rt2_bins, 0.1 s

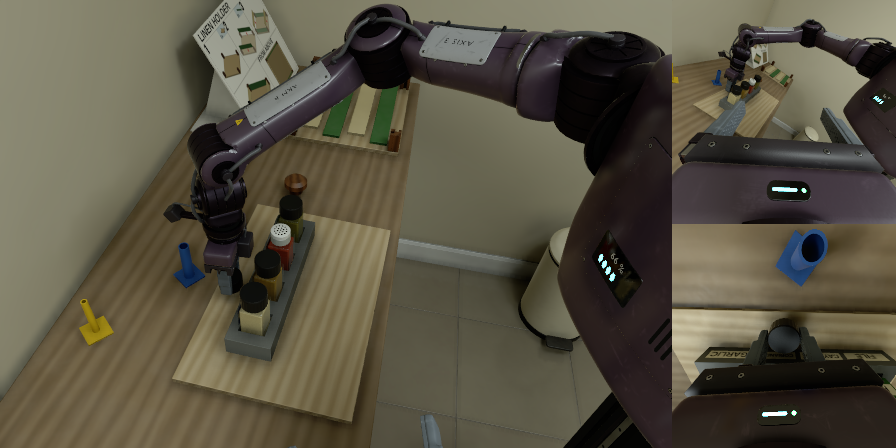R 517 -403 44, 0 0 -100, -26 -97 0, 43. L 396 68 370, -18 -97 -16, -89 9 44, 110. Camera 473 238 805, -16 -70 -70, -99 16 7

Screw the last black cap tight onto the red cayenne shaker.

0 129 126 142 128 128 161 166 128 128 128 128 128 128 0
